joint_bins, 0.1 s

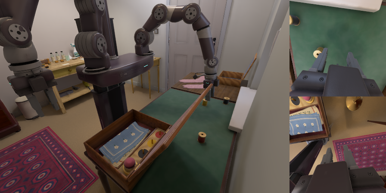R joints 74 -17 54 106 0 37 -74, 133 -443 1053, -1 0 -100, 0 -100 0, 34. L joints 15 45 37 77 12 14 -32, 481 291 855, 14 -2 -99, -9 -100 0, 57. Torso joints 792. Base. Camera 611 -526 1269, -56 69 -47, 80 60 -6

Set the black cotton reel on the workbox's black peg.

128 128 128 128 128 128 128 92 137 137 122 115 131 137 120 155 128 128 128 128
